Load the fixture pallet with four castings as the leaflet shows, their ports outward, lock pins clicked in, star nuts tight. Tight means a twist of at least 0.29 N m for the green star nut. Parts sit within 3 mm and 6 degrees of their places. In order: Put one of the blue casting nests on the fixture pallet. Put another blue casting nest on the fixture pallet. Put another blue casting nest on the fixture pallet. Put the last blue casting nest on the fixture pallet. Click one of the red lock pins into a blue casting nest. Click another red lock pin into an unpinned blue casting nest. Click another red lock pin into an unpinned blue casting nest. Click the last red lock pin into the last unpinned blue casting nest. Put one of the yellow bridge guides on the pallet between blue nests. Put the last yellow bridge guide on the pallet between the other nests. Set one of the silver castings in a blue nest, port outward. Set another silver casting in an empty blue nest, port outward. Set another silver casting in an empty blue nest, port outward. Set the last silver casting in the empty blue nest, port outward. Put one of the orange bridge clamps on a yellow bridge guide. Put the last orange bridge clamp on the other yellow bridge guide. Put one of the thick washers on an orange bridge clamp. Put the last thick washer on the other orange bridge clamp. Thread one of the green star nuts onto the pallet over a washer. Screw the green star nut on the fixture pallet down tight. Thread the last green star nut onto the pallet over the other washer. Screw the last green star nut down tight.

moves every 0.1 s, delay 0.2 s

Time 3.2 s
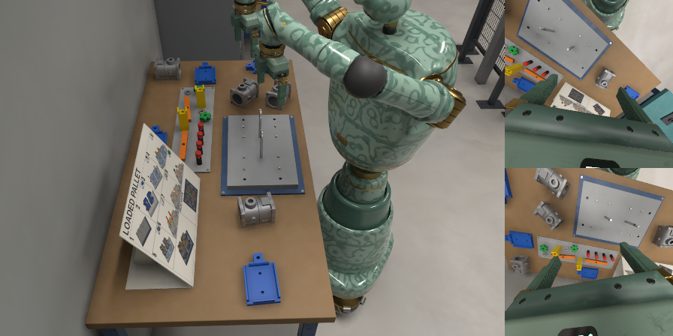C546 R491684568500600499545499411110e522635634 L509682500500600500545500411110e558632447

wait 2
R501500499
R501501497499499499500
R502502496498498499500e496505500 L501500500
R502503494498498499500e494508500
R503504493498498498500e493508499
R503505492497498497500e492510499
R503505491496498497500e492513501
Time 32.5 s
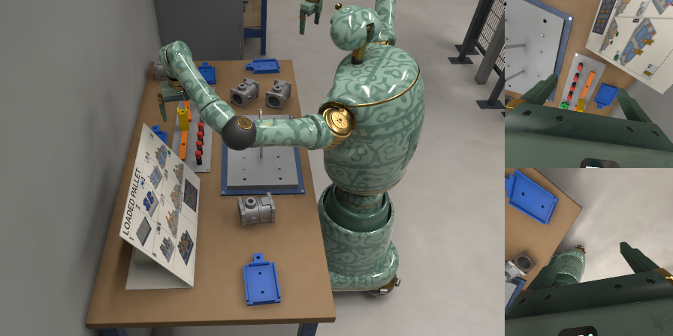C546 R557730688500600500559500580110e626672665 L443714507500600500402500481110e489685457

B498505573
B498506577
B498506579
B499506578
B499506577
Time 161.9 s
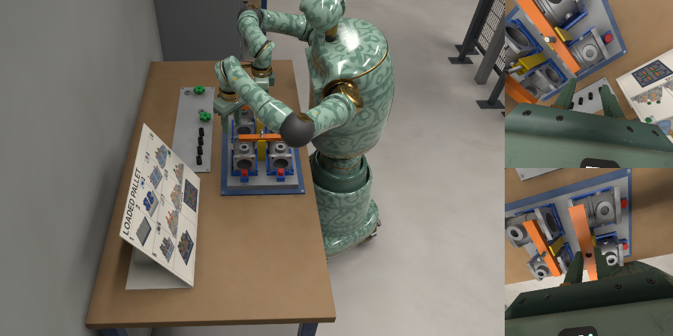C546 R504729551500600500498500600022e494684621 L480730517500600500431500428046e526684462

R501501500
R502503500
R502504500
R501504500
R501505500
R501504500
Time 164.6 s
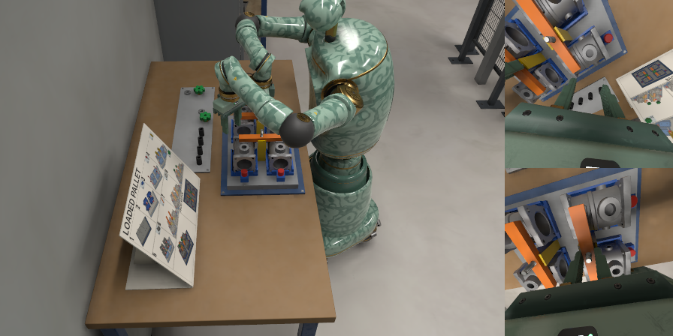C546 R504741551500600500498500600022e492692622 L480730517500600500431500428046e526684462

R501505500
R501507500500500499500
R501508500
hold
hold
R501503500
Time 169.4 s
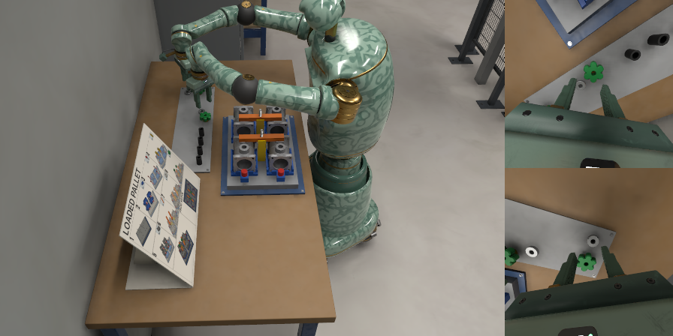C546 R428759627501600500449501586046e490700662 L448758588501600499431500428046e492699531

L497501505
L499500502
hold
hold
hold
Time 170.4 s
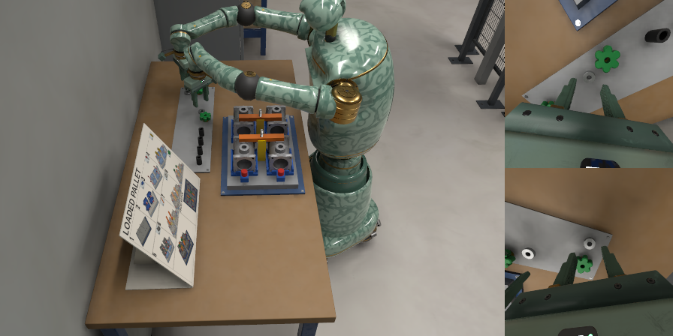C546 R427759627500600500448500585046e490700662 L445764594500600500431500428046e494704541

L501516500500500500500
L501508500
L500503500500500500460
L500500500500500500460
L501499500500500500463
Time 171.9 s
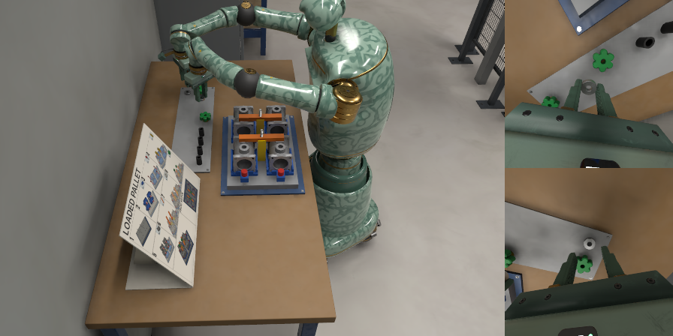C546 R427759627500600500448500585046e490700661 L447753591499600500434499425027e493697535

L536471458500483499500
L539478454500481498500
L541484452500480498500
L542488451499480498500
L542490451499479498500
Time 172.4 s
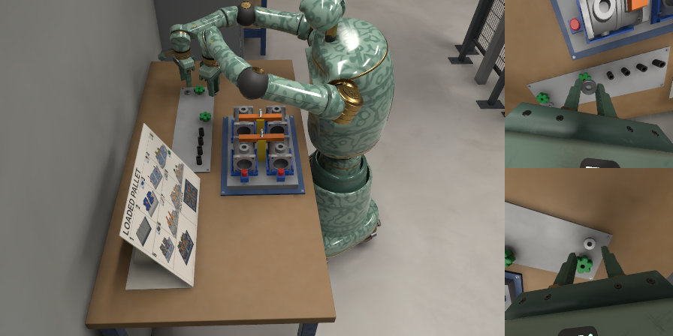C546 R427759627500600500448500585046e490700661 L463735572499600501458500409027e498679508

L542490451499479499500
L542490450499479499500
L542490451500479499500
L542490451500479498500
L540491453499480498500
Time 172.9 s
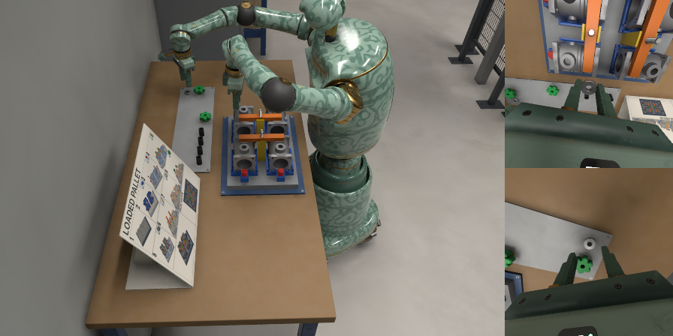C546 R427759627500600500448500585046e490700661 L485729546499600500495500400027e516670480

L533500462499484499500e537512467
L525509472499488499500e524519475
R500500500 L513513485e510515486
L505513495500498499500e502508495
L501510499500499500500
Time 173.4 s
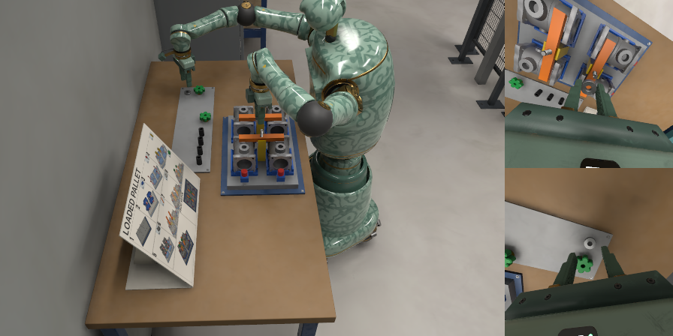C546 R427759627500600500448500585046e490700662 L504728524499600500526501404027e538674459

L501506500
L501503500
hold
hold
hold
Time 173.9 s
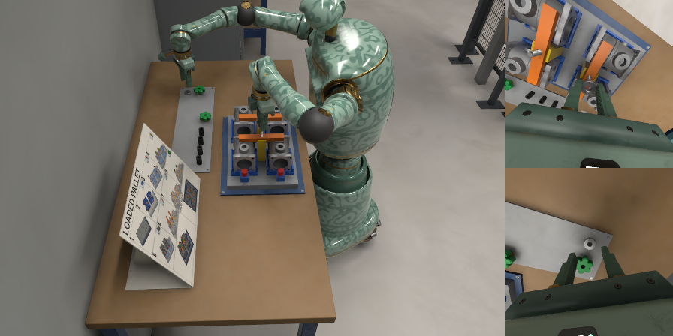C546 R427759627500600500448500585046e490700662 L505733522500600500528500404027e538677458

R501506500 L500502500500500499500
R501514501 L501505499500500498500
R500522501 L501507499
R500526501 L501506500
R500522501 L501506500
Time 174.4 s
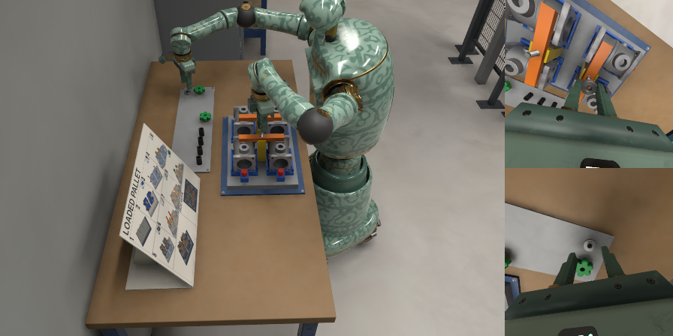C546 R427763628500600500448500585046e490702662 L505735522502600500528500404027e537677458

R500515501 L501505500
R501508500
R501503499
L500500500
hold
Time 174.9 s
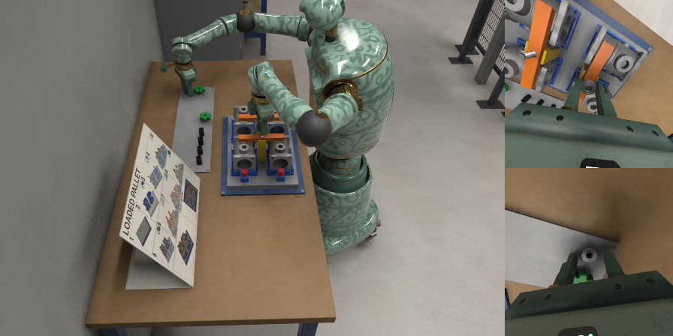C546 R427773628500600500448500585046e490708661 L505737522502600500528500404027e537679457

hold
hold
R501500500500500500460 L501505500
R501500500500500500460 L501511500
R500499500500500500469 L501513500
L500511500
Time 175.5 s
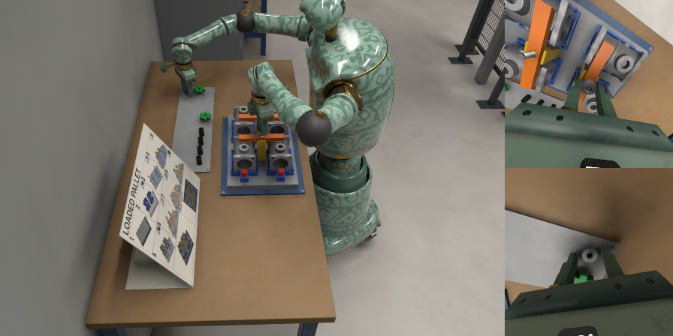C546 R427773628500600500448500585031e490708661 L505738522502600500528500404027e536679457

L500507500
L501503500
hold
R500500500
hold
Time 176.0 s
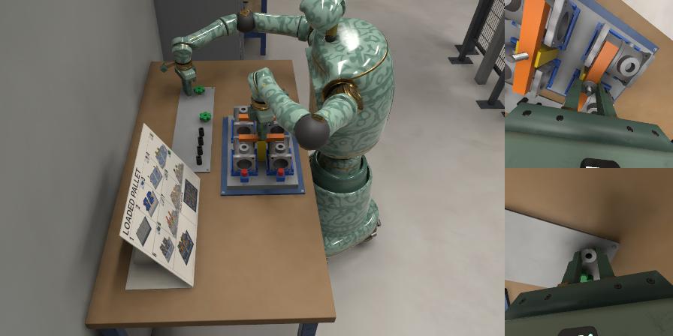C546 R427773628500600500448500585027e490708661 L505743522501600500528500404027e535681457

hold
R501489500 L501501500500500500515
R502476499 L501500500500500500513
R508462492
R516453484 L501498500
R527454474 L501491500
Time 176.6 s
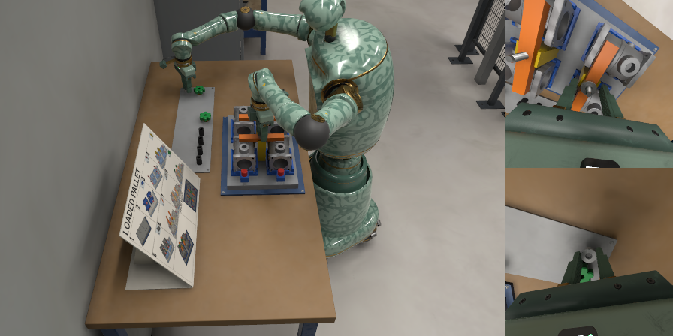C546 R427766627500600500448500585027e490705662 L505743522502600500528500404040e535682457

R536463465 L500483500
R542472459e503486500 L500473499
R545478456 L499467494500498500500
R546482455 L495474482500494500500
R546482454 L491486470499491500526
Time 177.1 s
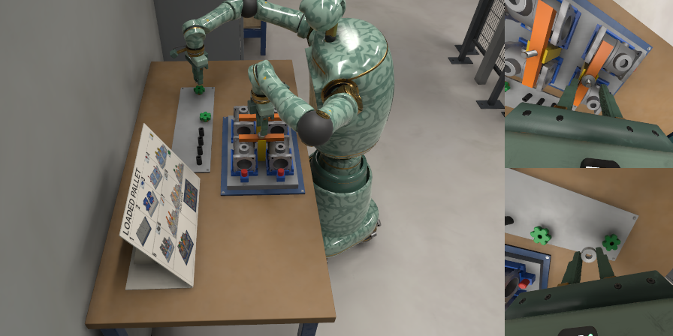C546 R444746610499600500448499585027e492692664 L505734522501600500529500404040e537678457

R547483453499500499500 L488496460499488500500e517519485
R547483453 L486501456499487501500e516528483
R547482454 L489503464499489501500
R547482454 L493503477499493501500
R546483455 L497501490
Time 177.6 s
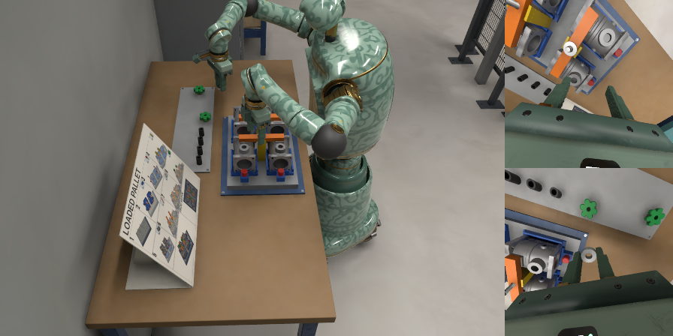C546 R472735583500600500448500585027e491686652 L498729502501600500548500412066e547686450

R546483455 L500500497
R546482455
R545484456
R539493463
R528503472
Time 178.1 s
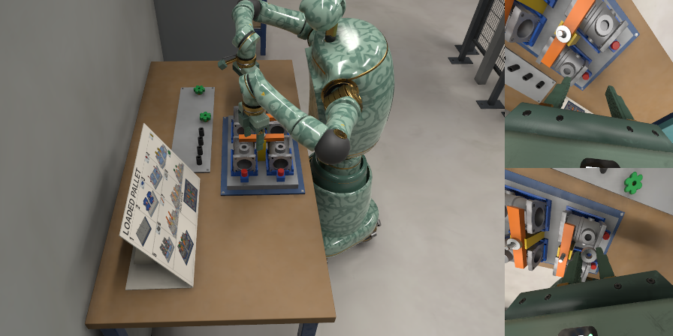C546 R496726558500600501448500585027e494680630 L497730499500600500550500413066e548687450

R516510484499500500500
R506513495
R501510500
R501506500
R501503500
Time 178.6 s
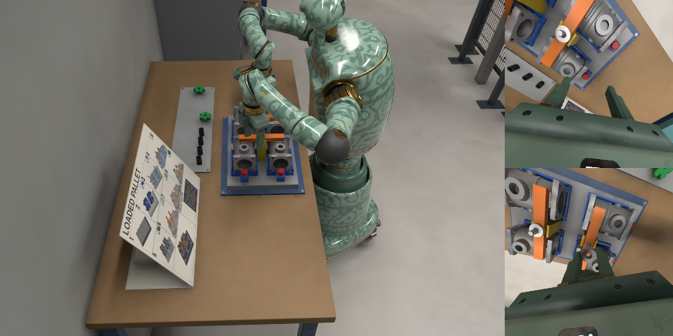C546 R504730551500600500448500585027e495682622 L497730499500600500550500413066e548687450

hold
hold
R500500500
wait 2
R501502501
R501504501500500499500
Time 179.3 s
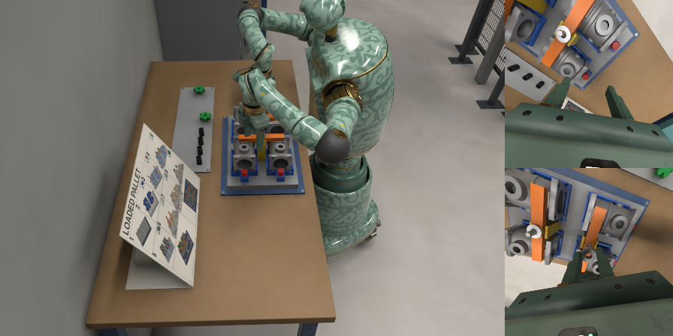C546 R504732550500600500448500585027e495683622 L497730499500600500550500413066e548687450

R500505501
R500505500
R501506500
R501505500
R500503500
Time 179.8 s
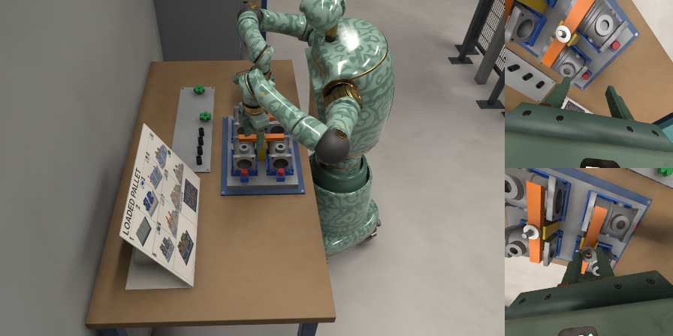C546 R504734551501600500448501585027e494685622 L497730499500600500550500413066e548687450

hold
hold
hold
R501505501
R501511501
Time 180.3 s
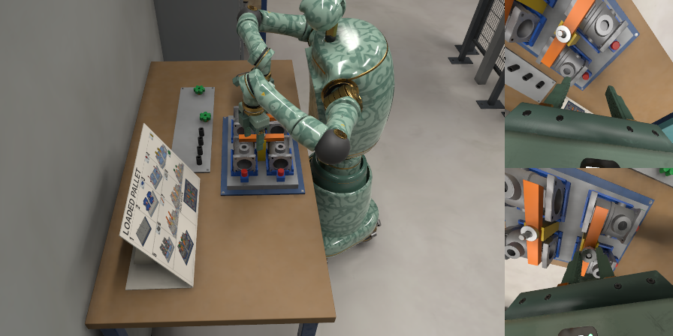C546 R504736550501600500448500585027e494686622 L497730499500600500550500413066e548687450

R501513500
R501511500
R501507500
hold
R500501500
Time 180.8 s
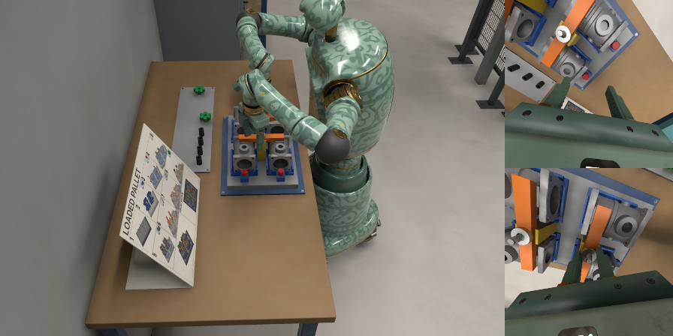C546 R504741551501600500448500585027e493689622 L497730499500600500550500413066e548687450

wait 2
R500501500500500500515
R500500500500500500513
hold
R501497501
R501488501
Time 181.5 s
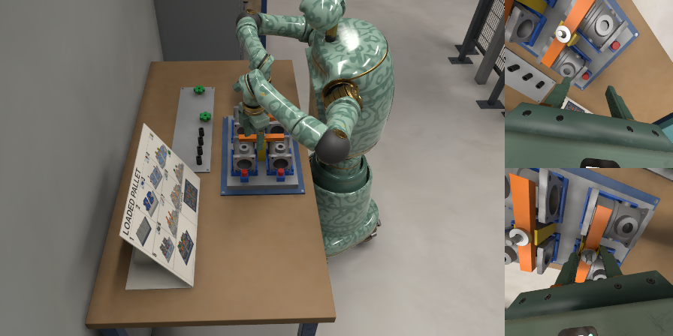C546 R504741550501600500448500585039e493689622 L497730499500600500550500413066e548687450

R500477501e503489501
R498468505500497500500e504483505
R495466512500492500500 L500500501
R490477529500482500500 L496502508
R483491547500473500526 L490504518
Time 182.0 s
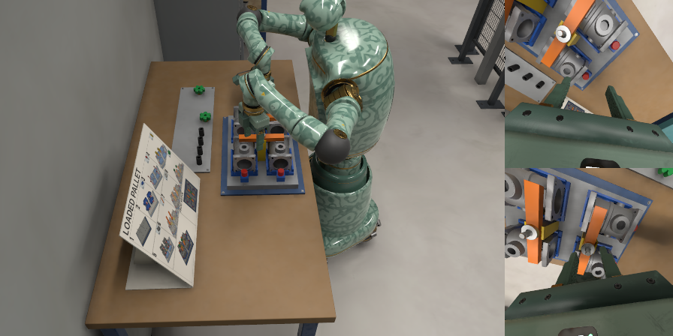C546 R503733551501600500446500584040e494684623 L497730499500600500550500413066e548687450

R478500559500466500500 L481507533
R477503563500463500500 L475510544500499500500
R476503564501462500500 L472512550
R476503564501461500500 L471513552
R477503564501461500500 L470513553
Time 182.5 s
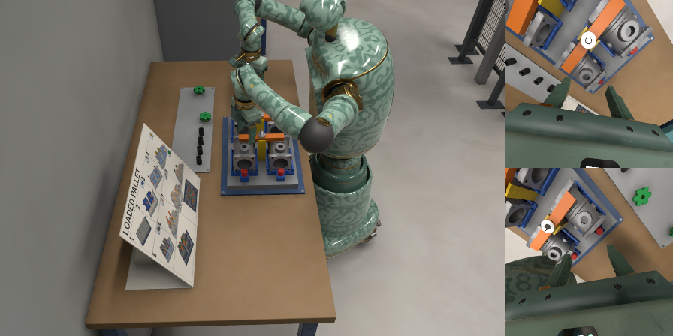C546 R494727576500600499412500547066e493679648 L490733512501600499551499414066e536681457

R477503565501461500500 L470513553
R477503563501463500500 L470513553
R479503558501466500500 L470513553
R485502543501474500500 L470513552
R490501527501483500500 L470513552
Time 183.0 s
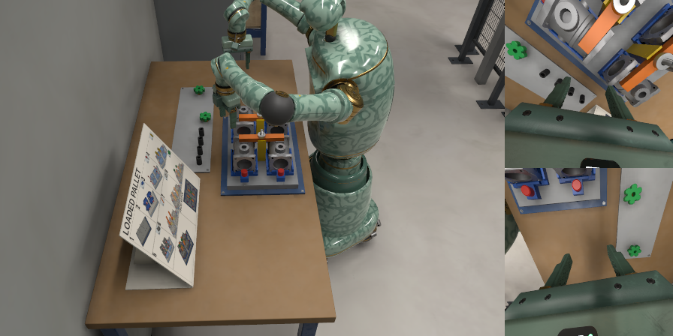C546 R480729614500600499404499471066e506680684 L472741543501600499551498414066e508678485

R495500513501492500500 L470513552
L471514552
L473516549501500501500
L476518542
L484518527
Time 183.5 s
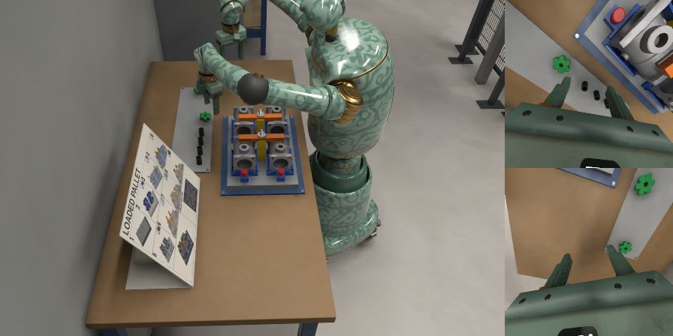C546 R476730624500600499413500450066e509680688 L457748569501600499551498414066e497683510

L493516512
L497510503
L499504501
L500501500
hold
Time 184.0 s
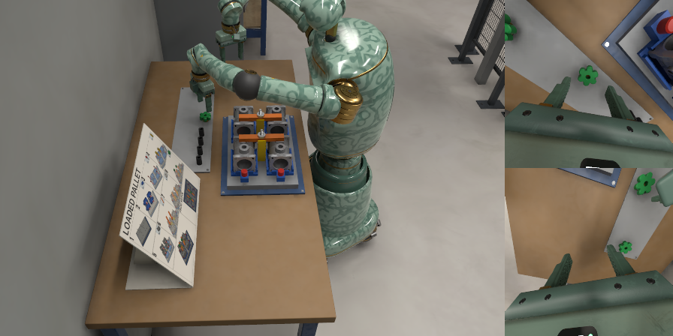C546 R476730624500600500413500451066e509680688 L450757582501600500551499414066e493692525

hold
hold
L500507500
L500515500
L500523500
